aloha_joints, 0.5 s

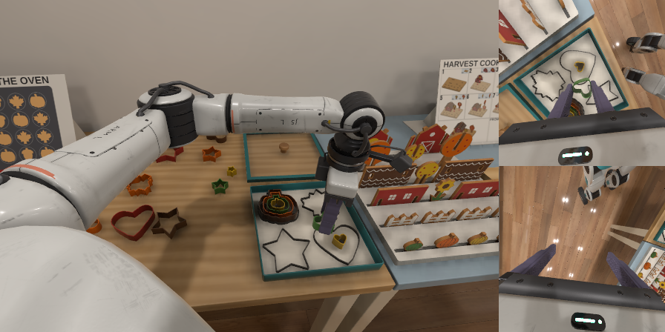R joints 155 78 -118 118 -61 115 -102, 300 -370 324, 0 0 -100, 56 83 0, 128. L joints 81 31 -83 86 -98 92 -12, 511 147 81, 0 0 -100, -92 -39 0, 44. Torso joints 400. Base. Head 40 40. Camera 135 55 529, 58 49 -64, 65 -76 0
[1.412, 0.534, -1.448, 1.506, -1.706, 1.602, -0.211, 0.35, 2.701, 1.357, -2.056, 2.057, -1.063, 2.010, -1.786, 1.00, 0.400, 0.000, 0.000, 0.000, 0.701, 0.699]

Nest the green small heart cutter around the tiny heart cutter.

[1.410, 0.387, -1.482, 1.352, -1.724, 1.561, -0.672, 0.28, 2.701, 1.357, -2.056, 2.057, -1.062, 2.010, -1.785, 1.00, 0.400, 0.000, 0.000, 0.000, 0.700, 0.699]
